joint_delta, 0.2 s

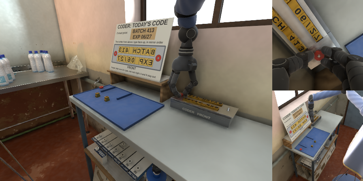R joints 103 36 -114 87 -74 10 -5, 865 -266 67, 1 0 -100, -83 56 -1, 14, tips 0 -19 176, 15 17 177, -15 18 177. Torso joints 638. Base. Camera 313 -606 320, 58 73 -36, 78 -63 -2

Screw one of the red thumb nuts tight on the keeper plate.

R505497492496501512419503t500498500i500502500m500502500 B500500500
